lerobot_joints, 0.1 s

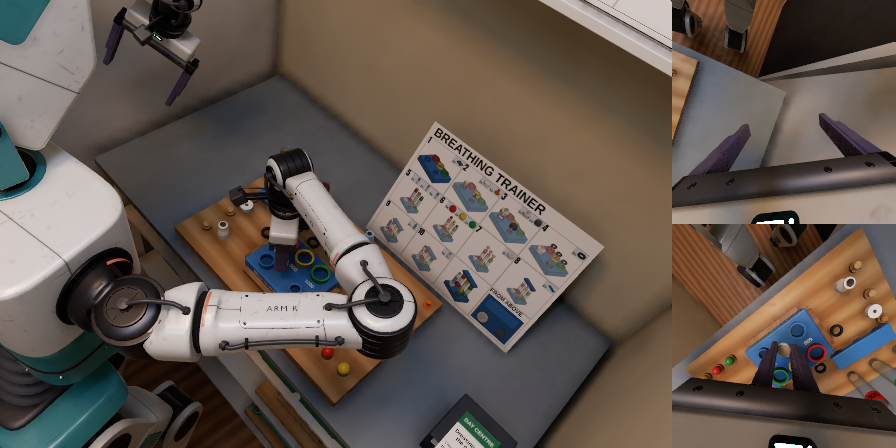R joints 103 58 -103 123 -86 85 -59, 377 -239 108, 0 -1 -100, 84 54 -1, 24. L joints 139 8 -137 82 -48 95 -116, 455 194 272, -12 44 -89, -30 84 45, 128. Torso joints 334. Base. Camera -121 -554 993, 57 25 -78, 55 -82 14
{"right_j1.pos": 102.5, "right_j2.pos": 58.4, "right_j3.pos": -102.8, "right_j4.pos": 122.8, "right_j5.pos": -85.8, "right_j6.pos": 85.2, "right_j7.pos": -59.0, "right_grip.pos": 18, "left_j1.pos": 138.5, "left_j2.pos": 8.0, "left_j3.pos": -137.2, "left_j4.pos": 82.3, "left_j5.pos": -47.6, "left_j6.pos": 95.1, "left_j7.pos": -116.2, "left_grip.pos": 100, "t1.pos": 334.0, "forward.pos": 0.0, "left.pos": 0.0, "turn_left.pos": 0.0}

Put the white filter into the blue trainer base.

{"right_j1.pos": 101.9, "right_j2.pos": 52.7, "right_j3.pos": -103.4, "right_j4.pos": 122.1, "right_j5.pos": -86.0, "right_j6.pos": 82.9, "right_j7.pos": -54.1, "right_grip.pos": 14, "left_j1.pos": 138.5, "left_j2.pos": 7.9, "left_j3.pos": -137.1, "left_j4.pos": 82.3, "left_j5.pos": -47.6, "left_j6.pos": 95.1, "left_j7.pos": -116.1, "left_grip.pos": 100, "t1.pos": 333.9, "forward.pos": 0.0, "left.pos": 0.0, "turn_left.pos": 0.0}
